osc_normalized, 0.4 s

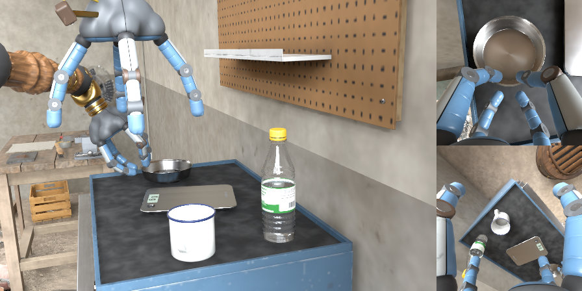R 704 -203 1237, 0 0 -100, 0 100 0, 195, tips 0 -110 179, 109 0 179, 0 109 179, -109 0 179. L 766 343 1013, 51 -9 -86, 47 -80 36, 41, tips 0 31 179, 31 0 179, 0 -30 179, -31 0 179. Camera 644 -914 1333, 27 94 -22, 96 -28 -4

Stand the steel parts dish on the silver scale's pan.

[0.000, 0.000, 0.000, 0.000, 0.000, 0.000, -1.00, 0.000, 0.000, 0.000, 0.000, 0.000, 0.000, 0.000, 0.000, 0.000, 0.000, 0.000, 0.000, 0.050, -0.007, -0.114, 0.000, 0.000, 0.000, 0.74, 0.000, -0.040, 0.000, -0.043, 0.000, 0.001, 0.000, 0.042, 0.001, 0.042, 0.000, 0.001]
